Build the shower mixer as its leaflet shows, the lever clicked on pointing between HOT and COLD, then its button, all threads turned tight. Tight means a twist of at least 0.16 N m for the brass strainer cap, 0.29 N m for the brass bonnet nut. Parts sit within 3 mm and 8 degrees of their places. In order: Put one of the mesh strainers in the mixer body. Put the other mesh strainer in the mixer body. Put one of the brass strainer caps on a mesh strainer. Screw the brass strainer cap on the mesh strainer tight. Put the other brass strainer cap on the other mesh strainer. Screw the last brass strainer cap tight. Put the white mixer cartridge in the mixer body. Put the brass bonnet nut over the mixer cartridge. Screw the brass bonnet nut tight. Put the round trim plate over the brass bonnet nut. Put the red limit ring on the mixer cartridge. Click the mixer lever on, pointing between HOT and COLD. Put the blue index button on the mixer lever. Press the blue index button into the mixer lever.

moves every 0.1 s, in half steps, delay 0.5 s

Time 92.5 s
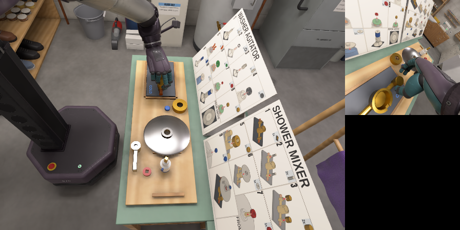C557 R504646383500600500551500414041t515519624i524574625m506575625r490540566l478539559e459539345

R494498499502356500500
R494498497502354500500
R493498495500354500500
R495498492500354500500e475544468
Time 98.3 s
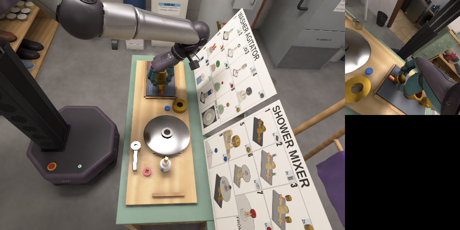C557 R503649383500600500401500486023t514527624i523566625m506565625r490542556l478542551e457566355

Rt502520494i499493498m500493497
R498498498500498500500t501507498i500498499m500498499
Rt500499500i500501500m500501500
R498498498500496500500t500497500i500503500m500503500
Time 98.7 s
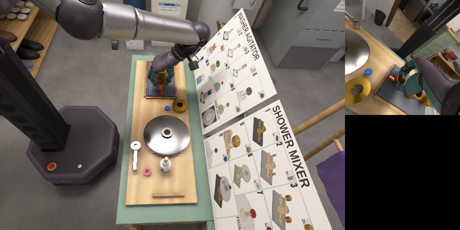C557 R503649383500600500401500488023t516527624i523566625m506565625r490543556l478542551e457566354

R500494498502490498500t500496500i500505500m500505500
R500490498502482498500t500493499i500508500m500508500r500498503l500498504
R500484500500470498500i500505500r500499503l500499503
R500482500500454500500t500497500m501504500r500498507l501498506e517464504
R500484500500424500500t500500501r500500504l501499503e521456506
R498490500500394500500r500500504l500500503e518452502
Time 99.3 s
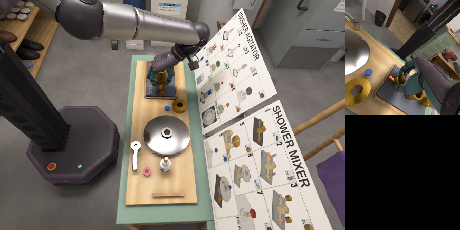C557 R503649383500600500401500487029t515524625i523568625m506567625r490543556l478542551e457566355

R498494500500372500500t500501500r500500502l500500502
R498498500500360500500r500500502
R498498500498356500500l500500502
R498498500498354500500r500499501
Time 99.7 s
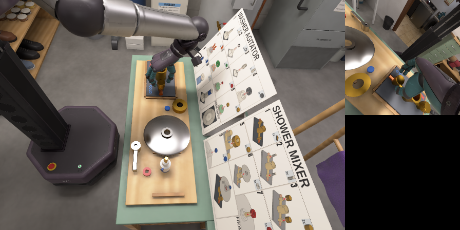C557 R503647383500600500404500470041t515518624i523574625m506574625r490541562l478540556e458564354

R496498500498354500500r500499501l501500501e494434460
R496498500498354500500r500499501
R496498500498356500500e481430448
R496498500498356500500
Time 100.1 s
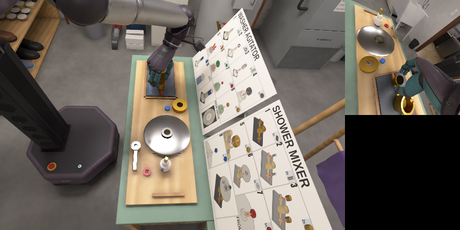C557 R504646383501600501442501418040t515519624i523574625m507575625r490541564l478540558e460556354

R494498503500356500500e468424441
R494498503500354500500
R494498503500354500500e455428438
R494498501500354500500
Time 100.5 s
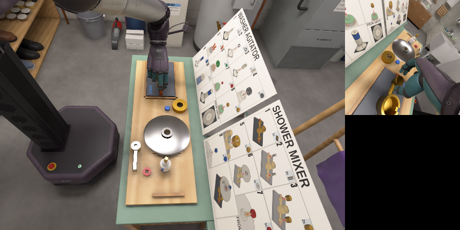C557 R504646383501600500516500401040t515519624i523574625m507575625r490540566l479540559e460546348

R494498501500354500500e452444447
R494498499500354500500
R494498499500354500500
R494500497500354500500
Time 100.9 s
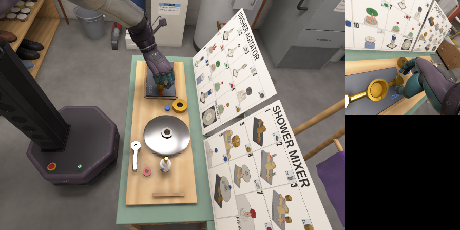C557 R504646383501600500580499440040t515519624i523574625m507575625r490540566l479540559e456534340

R495500494500354500500
R495500492500354502500e479536476
R497500490500354502500e502544498
R499498492500358500500
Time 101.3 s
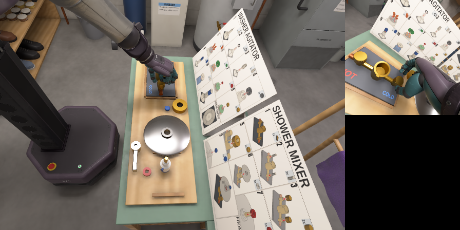C557 R504646384500600500599500514040t515519624i523574625m507575625r490540566l479540559e450525333

R502496496502374500500
R502496498502396500500
R502496500502430502500
hold
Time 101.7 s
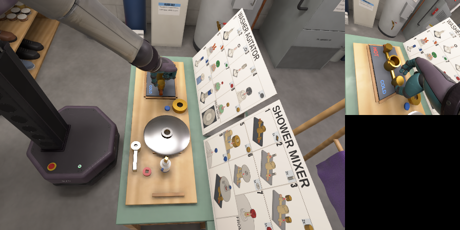C557 R503647384500600499561501579040t515519624i523574625m507575625r490540566l479540559e445525327

hold
hold
R500498500
hold
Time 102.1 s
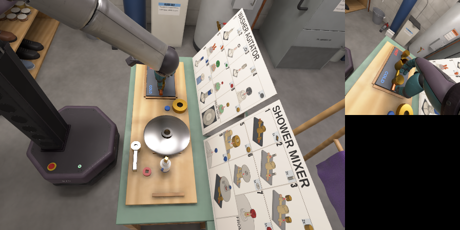C557 R503646383501600499499501600040t515519624i523574625m507575625r490540566l479540559e448532330

R500500500t500505500i501497500m500495500
R500508500
R498514500i500496500m500495500
R498518500t500504500i500497500m500495500
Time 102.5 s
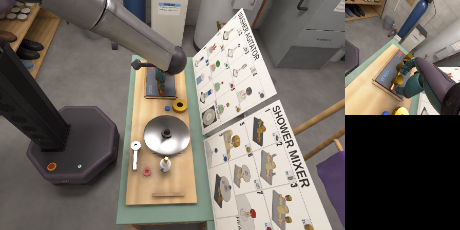C557 R503646383500600500488500599040t515519624i523574625m507575625r490540566l479540559e450534333

R498514500500502500500t500504500i500497500m500495500
Rt500504500i500497500m499500500
R498504500500504500500t500499500i500497501m500501500
R498502500500506500500i500497501
R498500500500512500500t500509498i499498499m500494498r500500499
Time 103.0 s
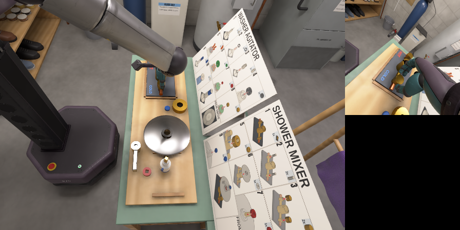C557 R503647383500600500488500599032t515523624i524571625m507570625r490540566l479540559e451535333

R498500500500524500500t501519495i499493497m500490497r500500497l500500497
R498500500500540498500t502526491i498489496m499487495
R498498502500564498500t503524492r500500497
R500498502500590498500r500500497l501500498
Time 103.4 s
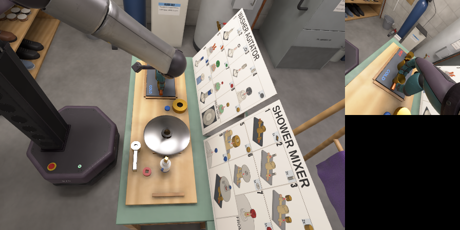C557 R503649383500600500489500599028t515526625i524568625m506569625r490540566l479540559e451536333

R500498502500614500500l501501498
R500498502500632500500t501524492r500500497l500501498
R500498502500642500500
R500498502500648498500m500490496r500501497l500500498
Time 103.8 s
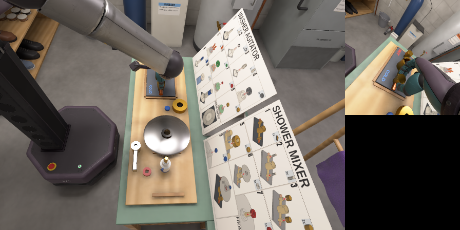C557 R503649383500600500500500600024t515528624i524566625m506567625r490540563l479540557e449535332

R500498500500650498500e523494524
R500498500500652498500l500501498
R500498498498650500500i499492498r499501498l500501498e534538535
R500498498498650500500
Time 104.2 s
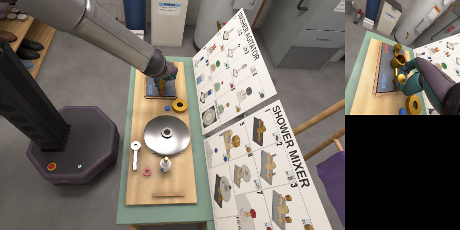C557 R503649383500600500550500587023t516528624i523566625m505565624r490540560l479540555e445530327

R500498498498650500500e541568548
R500498498496650500500t501526491r500502499
R498498498496650500500e541586564
R498498498498650502500
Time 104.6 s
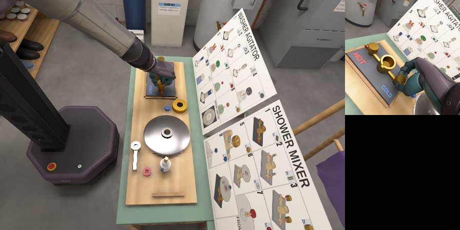C557 R503649384500600501597500526023t515527624i523565624m505565624r491541558l479541553e447528329

R498498498498650502500
R498498498498652502500e523582564
R498498498498652502500
R498498498498652502500
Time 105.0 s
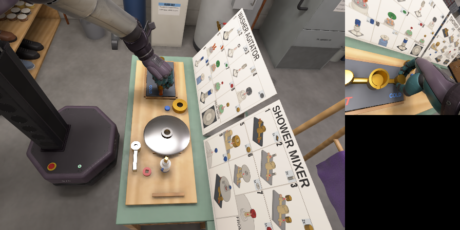C557 R504650383500600502586500449023t515527624i523565625m505565624r490542556l478542551e453537336

R496498498500652500500e505570550
R496500498500650500500
R496500498500650500500e502540534
R496500498502648502500
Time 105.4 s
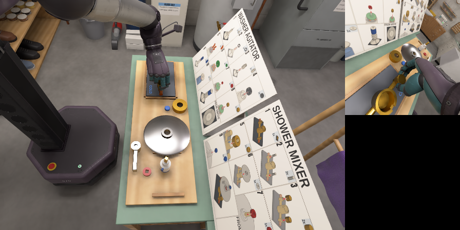C557 R504649383501600501525501403023t514527624i523565625m505565624r490543556l478542551e458549345

R496498498502634502500
R496498498502612502500
R496498498502574500500
R496498498500542500500
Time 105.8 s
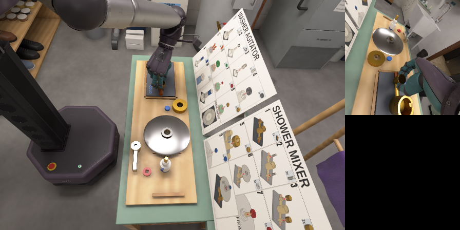C557 R504650383501600500448500415023t514528624i524565625m505566625r490543556l478542551e459560353

hold
hold
R498498500t504526491
hold
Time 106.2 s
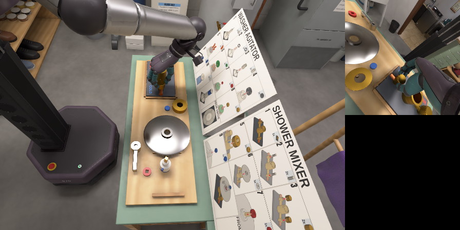C557 R504650383500600500404500470023t514527624i524565625m505565625r490543556l478542551e458564355

hold
Rt502520494i499494498m500492497
R498498498502498500500t500507498i500498499m500497499
Rt500499500i500501500m500501500
